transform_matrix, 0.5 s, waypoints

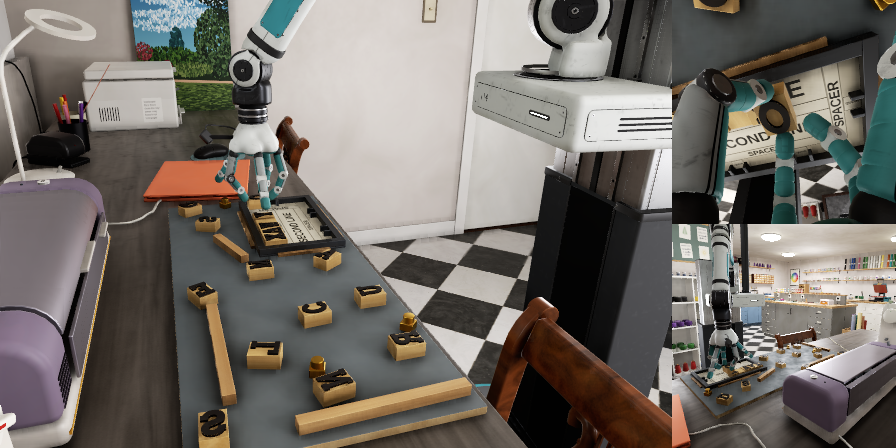R 575 -222 76, 0 2 -100, -91 -41 -1, 40, tips 0 -27 147, 109 -36 133, 15 21 146, -17 25 147, -109 -36 133. Base. Camera 622 858 436, -18 -91 -37, -98 19 1
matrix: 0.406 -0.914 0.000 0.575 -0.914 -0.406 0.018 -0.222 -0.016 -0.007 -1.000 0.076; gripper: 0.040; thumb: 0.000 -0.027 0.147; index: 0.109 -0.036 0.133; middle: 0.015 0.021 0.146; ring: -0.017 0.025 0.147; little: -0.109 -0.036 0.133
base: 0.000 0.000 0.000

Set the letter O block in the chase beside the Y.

matrix: 0.407 -0.914 -0.001 0.566 -0.913 -0.407 0.019 -0.234 -0.018 -0.006 -1.000 0.072; gripper: 0.025; thumb: 0.000 -0.024 0.146; ring: -0.015 0.021 0.146; little: -0.110 -0.035 0.132
